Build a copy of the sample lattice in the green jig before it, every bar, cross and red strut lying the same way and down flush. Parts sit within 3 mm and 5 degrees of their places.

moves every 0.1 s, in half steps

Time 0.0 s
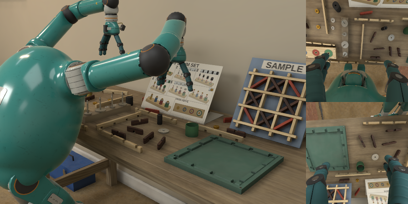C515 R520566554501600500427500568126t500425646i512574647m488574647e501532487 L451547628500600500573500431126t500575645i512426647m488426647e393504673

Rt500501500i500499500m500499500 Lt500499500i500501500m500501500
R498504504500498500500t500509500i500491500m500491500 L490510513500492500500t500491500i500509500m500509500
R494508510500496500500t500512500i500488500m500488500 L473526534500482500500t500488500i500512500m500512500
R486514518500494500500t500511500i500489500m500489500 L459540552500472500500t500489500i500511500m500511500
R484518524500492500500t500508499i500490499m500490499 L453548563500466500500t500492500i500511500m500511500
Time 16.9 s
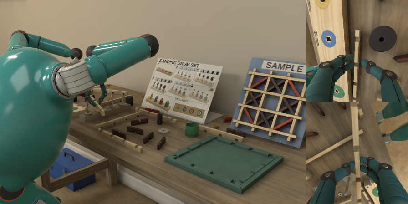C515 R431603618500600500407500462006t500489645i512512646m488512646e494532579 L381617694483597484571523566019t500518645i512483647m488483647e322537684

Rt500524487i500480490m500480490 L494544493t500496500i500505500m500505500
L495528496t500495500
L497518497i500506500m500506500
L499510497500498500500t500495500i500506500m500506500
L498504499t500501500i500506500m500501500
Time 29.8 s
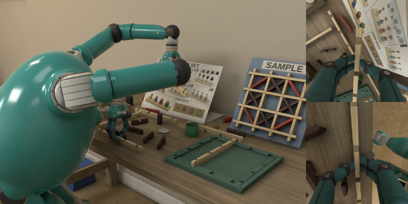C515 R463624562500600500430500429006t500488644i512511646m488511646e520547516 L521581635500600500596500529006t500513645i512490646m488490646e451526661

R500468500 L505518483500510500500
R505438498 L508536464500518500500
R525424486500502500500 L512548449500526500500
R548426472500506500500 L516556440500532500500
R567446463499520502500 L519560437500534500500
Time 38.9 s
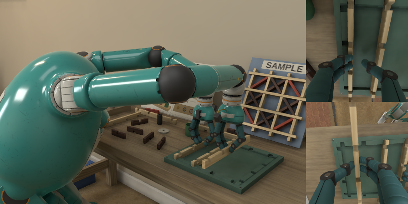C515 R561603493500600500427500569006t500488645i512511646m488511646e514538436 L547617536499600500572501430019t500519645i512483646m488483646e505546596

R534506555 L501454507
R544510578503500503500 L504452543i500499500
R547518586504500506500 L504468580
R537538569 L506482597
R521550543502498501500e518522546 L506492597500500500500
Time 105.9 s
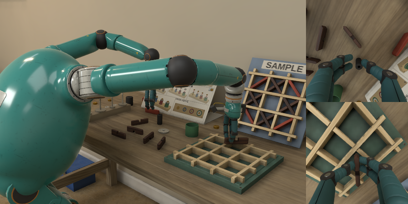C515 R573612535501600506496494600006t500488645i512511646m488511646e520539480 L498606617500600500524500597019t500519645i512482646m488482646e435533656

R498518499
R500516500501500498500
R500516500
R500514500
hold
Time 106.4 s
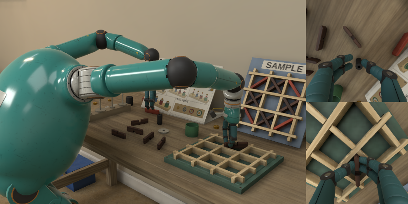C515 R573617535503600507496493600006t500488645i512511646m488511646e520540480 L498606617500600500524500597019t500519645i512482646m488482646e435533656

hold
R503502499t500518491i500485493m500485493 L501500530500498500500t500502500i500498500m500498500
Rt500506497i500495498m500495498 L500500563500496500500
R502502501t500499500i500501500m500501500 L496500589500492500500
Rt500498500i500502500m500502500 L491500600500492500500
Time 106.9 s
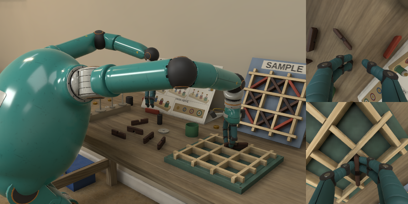C515 R573617535503600507496493600008t500487645i512512646m488512646e520540480 L497606629500600500521500598023t500520645i512481647m488481646e431534661

Rt500498500i500504500m500503500 L484500603500492500500
R502498501t500498500m500503500 L478500601500492500500
R500484500 L472500601500492500500
R503472497i500502501m500502500 L464500600502492501500
R521478485495500502500t500499500 L453500593502492501500
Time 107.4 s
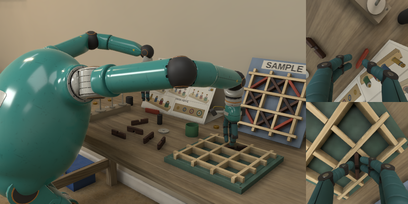C515 R573614534503600507496493600014t500484645i512515646m488515646e520540479 L490606657500600500513500599023t500521645i512481647m488480646e418536672

R538494475491502505500t500499500i500501501m500501500 L447500588500492500500
R529510482492502503500t500498500i500501500m500501500 L441502586500492500500
R511518494 L434500581500492500500e430492530
R501520498e503496508 L427498574499492502500
R500518500e502498505 L421498567499492502500
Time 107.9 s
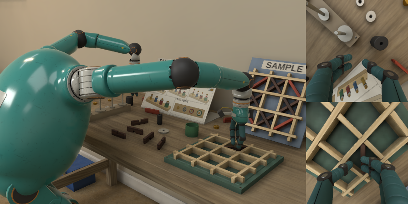C515 R579616531501600502497498600018t500482645i512517646m488517646e522541484 L473606680500600499506501600023t500521645i512481647m488480646e399535681

R500510500 L417500565502492501500
R500500500 L416502558502492501500
R497474501499498502500i500501501 L425498545500492500500
R493448512500496500500m500501501 L436500534500494500500
R474448543500492500500 L464500520
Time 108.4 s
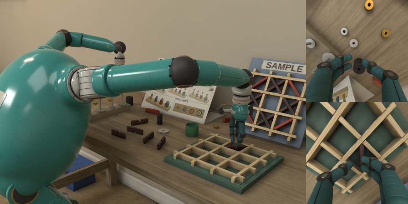C515 R578611532501600503495498600018t500482645i512517647m488517646e522540483 L452606694501600500499500600023t500521645i512481647m488480646e378535685

R452464575500488500500 L489500506
R445480592497486501500 L500500500499500502500
R444486594497486501500e515492538
R442486595500484500500e516488545 L503500499
R440486594500484500500
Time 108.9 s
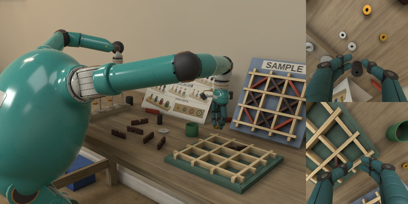C515 R563605555501600501482499598018t500482645i512517647m488517647e524537491 L450606695500600500498500600023t500521645i512481647m488480646e377535685

R442488595497486501500
R442490595497486501500
R442488595500486500500
R443488591500486500500e510494567
R450488581500486500500e506492565
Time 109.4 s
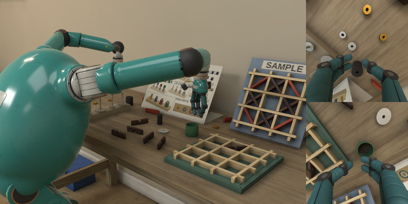C515 R547601581500600500469500595018t500482645i512517647m488517647e528537509 L450606695500600500498500600023t500521645i512481647m488480646e377535685

R461490564502490501500e503494551
R479496537502494501500
hold
R498502499
hold
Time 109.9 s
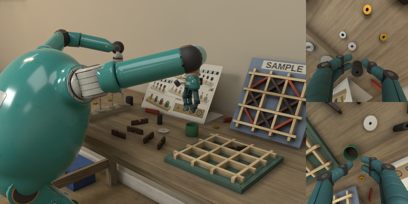C515 R541600590500600500464500593018t500482645i512517647m488517647e529536516 L450606695500600500498500600023t500521645i512481647m488480646e377535685

hold
B501503506
B503509516
B506515527
B508521537
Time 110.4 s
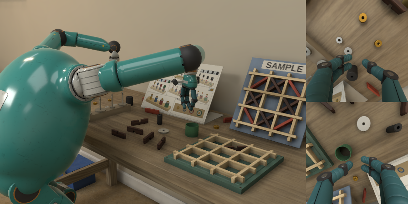C515 R538600599500600501459499591018t500482645i512517647m488517647e529536525 L443606700500600500494500600023t500521645i512481647m488480646e370535687

L498502504 B510526546
B511530553
B511532558
B511534562
B512535563
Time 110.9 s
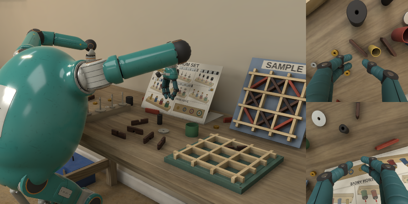C515 R517600644500600501442500581018t500482645i512517647m488517647e523536569 L403606723500600500473500596023t500521645i512481647m488480646e334535695

B512535562
B512534559
B511531555
R501500498500500500500 B509526548
B507521539
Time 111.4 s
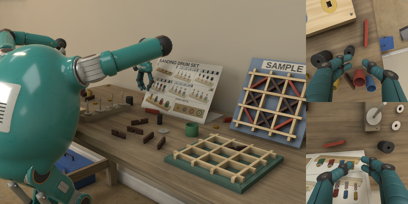C515 R485600685500600500425500566018t500482645i512517647m488517647e508536614 L356607738500600500453500588023t500521645i512481647m488480646e296535695

B506516530
R503500499 B504511519
B502505508
hold
hold
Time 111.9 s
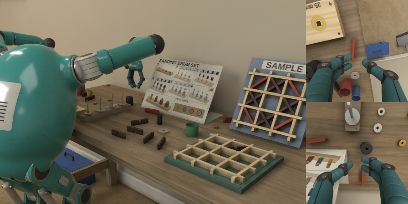C515 R474600696500600500421500562018t500482645i512517647m488517647e501536626 L343606740500600500448500585023t500521645i512481647m488480646e285535694

hold
hold
hold
hold
hold
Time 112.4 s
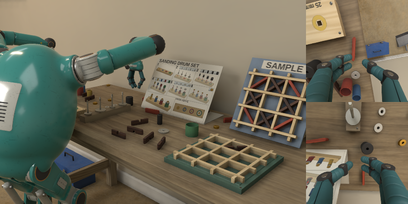C515 R475600695500600500421500562018t500482645i512517647m488517647e502536626 L343606740500600500448500585023t500521645i512481647m488480646e285535694

L499522491
L499546482500502500500
L496556479
L497552481t500497500i500502500m500503500
L498546488t500495498i500504499m500503499
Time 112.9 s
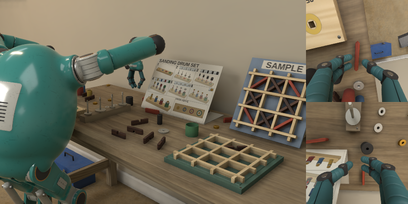C515 R475600695500600500421500562018t500482645i512517647m488517647e502536626 L342618735500600500448500586021t500519645i512481646m488482646e284539694

L500540496t500497500i500503500m500503500
L500530500t500496500i500504500m500504500
L500520500i500504501
Lt500496500i500504500m500504500
L500502500t500496500i500505500m500504500
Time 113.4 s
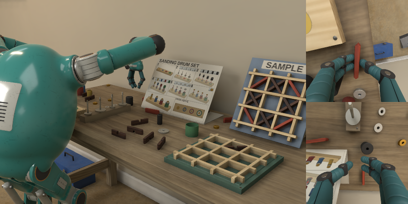C515 R475600695500600500421500562018t500482645i512517647m488517647e502536626 L343624735500600500448500586011t500514645i512487647m488486646e284541695

Lt500496501i500506500m500504501
Lt500501500i500501500m500500501
Lt500490496i500507497m500507497
Lt500480490i500514493m500514493
Lt500474485i500519490m500519490
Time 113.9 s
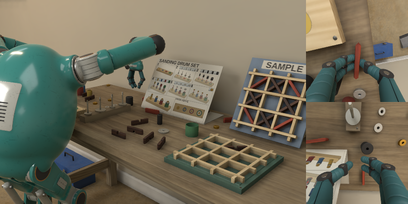C515 R475600695500600500421500562018t500482645i512517647m488517647e502536626 L343624735500600500448500586007t500512645i512489646m488489646e284541695

Lt500476486
Lt500475486i500520491m500519491
Lt500476487
R500502504t500498501i500502500m500502500 L500494500
R501506524 L500472500
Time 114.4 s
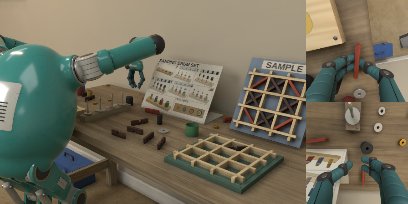C515 R475600696500600500421500562020t500481646i512518647m488518647e501536626 L343623735500600500448500586006t500511645i512489646m488489646e284541695

R504512549t500498500i500502500 L500446500
R514518571 L497422497e487466484
R525522582500502500500 L496414488e486462481
R538524581 L491434470
R548524574 L487464458500500500500
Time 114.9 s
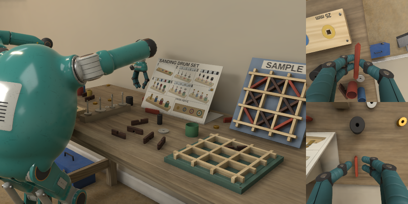C515 R481606716499600499422500562022t500480645i512519647m488519647e492542641 L341605731500600500448500586006t500511645i512489646m488489646e280534691

R550522557 L491484470
R546518540
R528510520
R510502506
hold
